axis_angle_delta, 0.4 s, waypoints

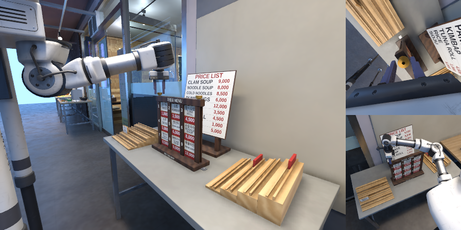R 760 205 348, 1 1 -100, 94 -33 1, 38. Base. Camera 231 -630 391, 59 79 -18, 80 -60 -1

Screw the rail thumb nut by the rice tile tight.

position: 0.0 0.0 -0.1; rotation: -0.01 0.00 1.00 54.7
base: 0.0 0.0 0.0
